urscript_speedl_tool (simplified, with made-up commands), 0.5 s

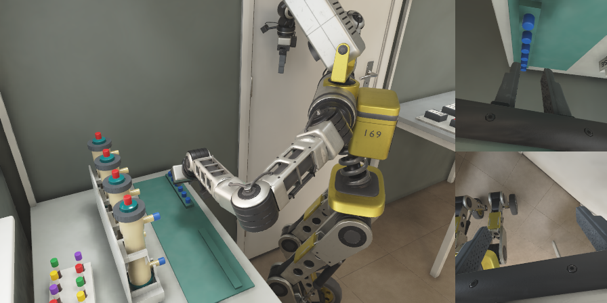R 221 347 1359, 0 100 7, 20 -7 98, 110. L -138 629 941, -29 75 60, -92 -5 -39, 28. Base. Camera 1503, 0 48 88, 100 -1 0

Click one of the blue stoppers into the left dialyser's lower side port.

right: speedl(in_tool([0.000, 0.000, 0.000, 0.00, 0.00, 0.00]), a=5)
right: rq_move(0)
left: speedl(in_tool([0.041, -0.021, 0.066, 0.00, -0.09, -0.13]), a=5)
left: rq_move(191)
set_base([0.000, 0.000, 0.000])
